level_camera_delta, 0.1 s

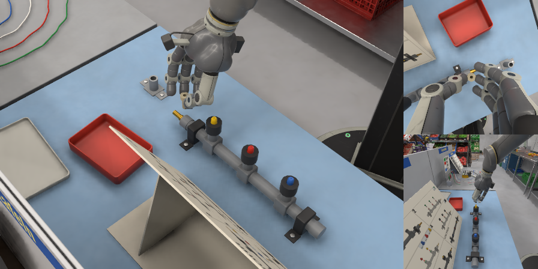R -8 750 759, -31 95 -2, -31 -8 95, 14, tips 0 -19 176, 30 15 178, 0 19 178, -30 16 177. Camera 865, 2 76 65, 100 -3 0

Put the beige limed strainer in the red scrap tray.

R446502479500500501486t500503499i500500500m500497498r500500501
